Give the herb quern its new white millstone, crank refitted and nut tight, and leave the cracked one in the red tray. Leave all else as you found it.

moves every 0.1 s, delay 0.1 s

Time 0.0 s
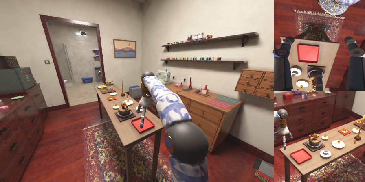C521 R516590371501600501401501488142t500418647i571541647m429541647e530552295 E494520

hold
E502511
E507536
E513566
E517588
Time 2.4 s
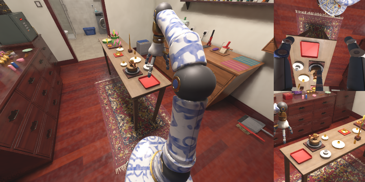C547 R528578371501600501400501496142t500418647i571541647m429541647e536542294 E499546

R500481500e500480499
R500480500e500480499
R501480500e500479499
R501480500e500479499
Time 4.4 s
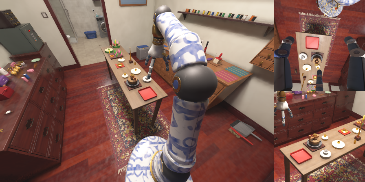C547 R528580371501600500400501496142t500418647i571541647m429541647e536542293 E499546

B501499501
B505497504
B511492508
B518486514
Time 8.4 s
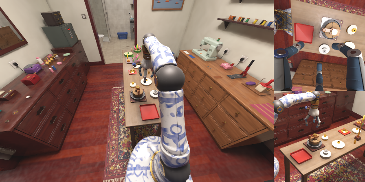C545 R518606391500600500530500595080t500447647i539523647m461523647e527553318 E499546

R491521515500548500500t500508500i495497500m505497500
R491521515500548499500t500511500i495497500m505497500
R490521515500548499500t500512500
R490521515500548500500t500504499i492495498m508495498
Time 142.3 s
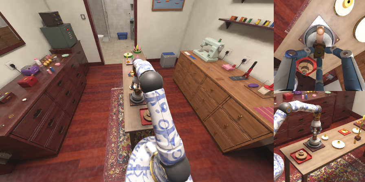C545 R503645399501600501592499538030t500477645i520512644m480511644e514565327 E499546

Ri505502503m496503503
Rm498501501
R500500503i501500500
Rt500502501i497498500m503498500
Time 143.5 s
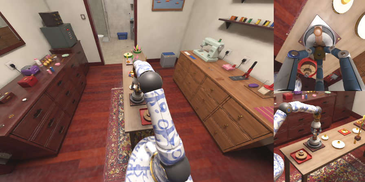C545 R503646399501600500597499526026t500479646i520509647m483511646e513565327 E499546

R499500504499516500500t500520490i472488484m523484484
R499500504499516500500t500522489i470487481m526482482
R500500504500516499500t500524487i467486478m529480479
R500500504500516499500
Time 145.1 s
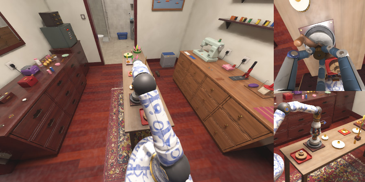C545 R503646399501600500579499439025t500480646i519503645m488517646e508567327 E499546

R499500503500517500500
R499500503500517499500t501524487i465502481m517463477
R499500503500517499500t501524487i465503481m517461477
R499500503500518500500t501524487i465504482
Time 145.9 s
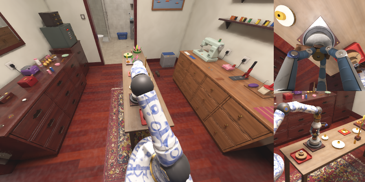C545 R504646399501600500539500408022t500481645i515501644m490521645e505569326 E499546

R496499501500510500500t502523488m515458477
Rt502522488
Rt502522488
Rt502522488
Rt501517491i475506489m516466481
Rt500506497i492500497m507489495
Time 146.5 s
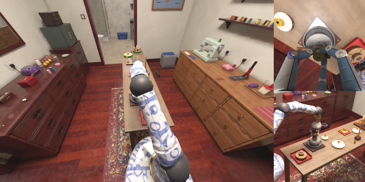C545 R504646399501600500532500405022t500482645i515501643m492522644e504569326 E499546

R495498501t500499500i500501500m499500500
R495496501t500499500i501501500m499501500
R496494502t500499500i500502500m498501500
R498487502t500499499i499503499m497501500
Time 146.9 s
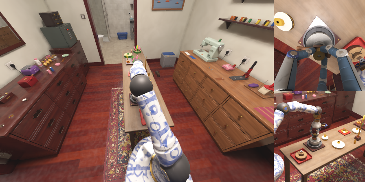C545 R503646399501600500531500405027t500479645i519500645m491523645e504569326 E499546

R499480503t500495500i502506500m492501501
R503477502500496500500t500487501i509513501m484499502
R510479501500490500500t500482502i515515502m480501502
R522477497500482500500t500483501i515514502m480500501
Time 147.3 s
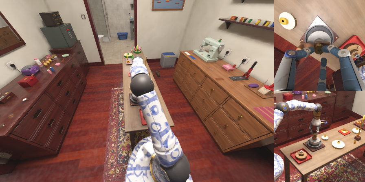C545 R504637398500600500535500406041t500470646i524509645m481523646e507565324 E499546

R534474494500476500500t500490500i510509501m486500500
R543473492500471500500i506505500m492499500
R546475490499470499500t500499500i503503500
R543478490499471499500
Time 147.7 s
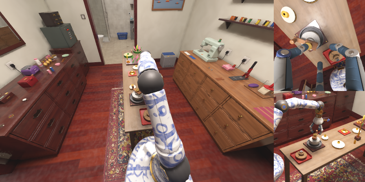C545 R517628395500600501563501422068t500457646i536520647m465522647e514559321 E499546

R539481492500475499500
R529486495500482500500
R518491498499488500500
R508497501499494499500
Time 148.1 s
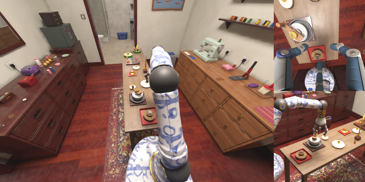C545 R534619390500600501586500450070t500457646i537521647m464522647e523553316 E499546

hold
hold
hold
hold
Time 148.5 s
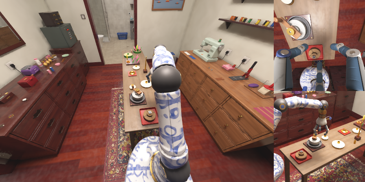C545 R536619389501600500589499455070t500457646i537521647m464522647e524552316 E499546

hold
hold
hold
hold
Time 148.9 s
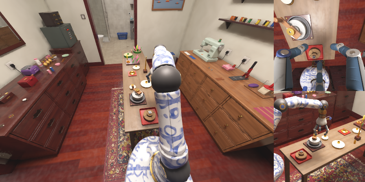C545 R536619389501600500589499454070t500457646i537521647m464522647e523552316 E499546

hold
hold
hold
hold
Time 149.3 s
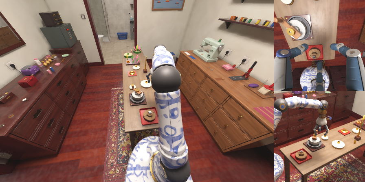C545 R536619389501600500589499454070t500457646i537521647m464522647e524552316 E499546

done
